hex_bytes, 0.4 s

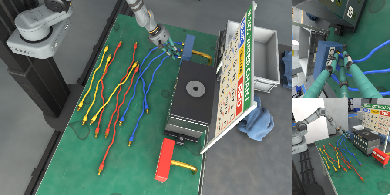R 226 975 818, 65 75 -16, -58 34 -74, 21. Base. Camera 1081, 5 88 48, 100 -6 0

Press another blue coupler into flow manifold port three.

8497CE8378057FB7F5EC7800800800
